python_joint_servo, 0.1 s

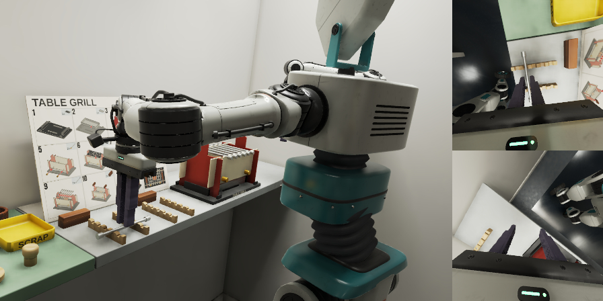R joints 114 51 -101 106 106 -94 9, 437 -239 183, 0 -1 -100, -71 70 -1, 66. L joints 108 104 -113 123 83 -88 -55, 284 465 37, 0 0 -100, 96 27 0, 14. Torso joints 391. Base. Camera -436 818 397, 73 -65 -21, -64 -76 12
right.servo_j([1.985, 0.884, -1.754, 1.843, 1.852, -1.638, 0.148])
right.gripper.move(0.066)
left.servo_j([1.891, 1.824, -1.975, 2.147, 1.451, -1.538, -0.956])
left.gripper.move(0.014)
torso.move(0.391)
base.move(0.000, 0.000, 0.000)

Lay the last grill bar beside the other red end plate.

left.servo_j([1.872, 1.822, -1.995, 2.144, 1.434, -1.500, -0.955])
base.move(0.000, 0.000, -0.001)
